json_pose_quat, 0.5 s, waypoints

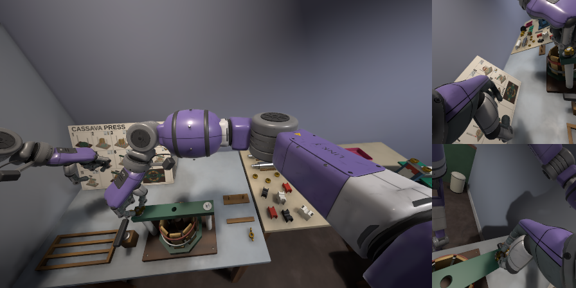R 385 134 202, 1 -1 -100, -50 87 -1, 3, tips 13 34 123, 16 60 124, 7 43 65, -10 41 57. L 550 280 202, 0 0 -100, -50 87 0, 21, tips 17 -22 106, 17 -72 108, 6 -44 74, -10 -40 66. Base. Camera 138 -25 606, 73 -22 -65, -29 -96 0
{"right": {"position": [0.385, 0.134, 0.202], "rotation": [0.003, -0.259, 0.966, -0.004], "gripper": 0.003, "thumb": [0.013, 0.034, 0.123], "index": [0.016, 0.060, 0.124], "middle": [0.007, 0.043, 0.065], "ring": [-0.010, 0.041, 0.057]}, "left": {"position": [0.550, 0.280, 0.202], "rotation": [0.000, -0.258, 0.966, -0.001], "gripper": 0.021, "thumb": [0.017, -0.022, 0.106], "index": [0.017, -0.072, 0.108], "middle": [0.006, -0.044, 0.074], "ring": [-0.010, -0.040, 0.066]}, "base": [0.000, 0.000, 0.000]}

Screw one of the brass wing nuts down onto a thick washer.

{"right": {"position": [0.385, 0.133, 0.200], "rotation": [0.000, -0.141, 0.990, 0.001], "gripper": 0.000, "thumb": [0.018, 0.040, 0.121], "index": [0.017, 0.052, 0.122], "middle": [0.007, 0.044, 0.064], "ring": [-0.010, 0.042, 0.056]}, "left": {"position": [0.551, 0.280, 0.202], "index": [0.017, -0.072, 0.107], "ring": [-0.010, -0.040, 0.065]}}
